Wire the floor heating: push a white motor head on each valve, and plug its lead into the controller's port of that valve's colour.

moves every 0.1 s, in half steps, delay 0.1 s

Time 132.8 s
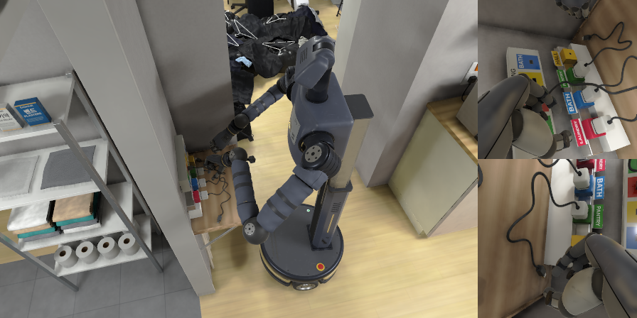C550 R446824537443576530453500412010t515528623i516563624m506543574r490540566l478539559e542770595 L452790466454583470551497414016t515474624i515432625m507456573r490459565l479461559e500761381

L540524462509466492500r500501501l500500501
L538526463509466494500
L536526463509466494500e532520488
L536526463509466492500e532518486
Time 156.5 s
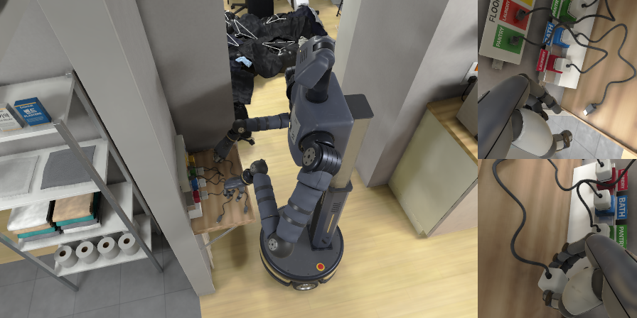C550 R448831526450584523469508405027t515526624i523567626m506568625r490543556l478542551e552794556 L472805446485593466592500460015t515474624i515432625m507456574r490460566l478461560e518772374

R464468468500454500500e433506479
R464464470498458500500e432500482
R469464475498464500500t502521494i499488496m500490496e439496486
R476470480500472500500t501520495m500491497e450496491
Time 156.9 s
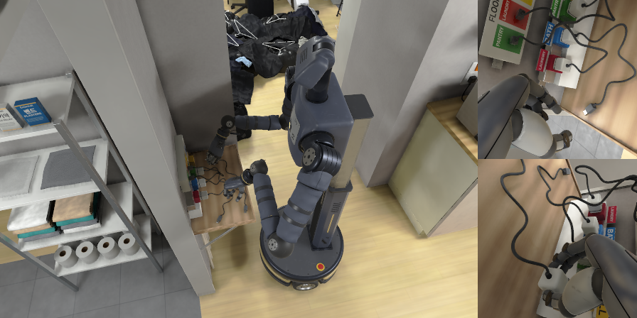C550 R440824519445583505502507400027t515526624i523567626m506568625r490543556l478542551e537795552 L472805446485593466592500460015t515474624i515432625m507456574r490460566l478461560e518771374

R483478487500482500500e464496494
R490488492500490500500e479498498
R497496496
hold
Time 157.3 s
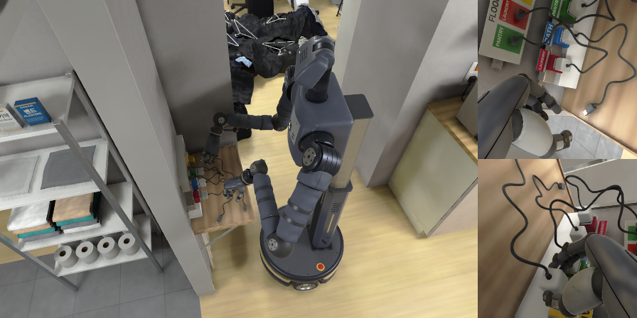C550 R437820516445583498514507401027t514525625i524567625m506568625r490543556l478542551e532794551 L472805446485593466592500460015t515474624i515432625m507456574r490460566l478461560e518772374

hold
hold
hold
Rt503521494i498490497
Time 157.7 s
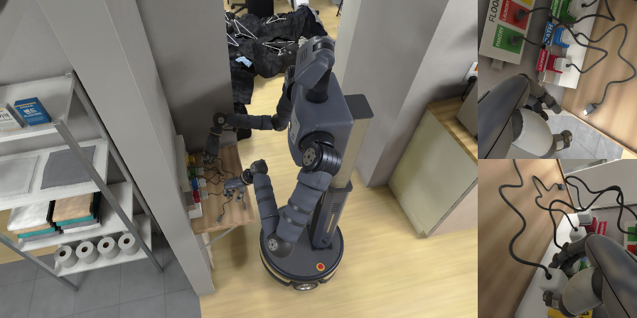C550 R437820516445583498514507401027t514525625i524567625m506568625r490543556l478542551e532794551 L472805446485593466592500460015t515474624i515432625m507456574r490460566l478461560e518772374

hold
R496500503
R489502504
R481504507502500500500
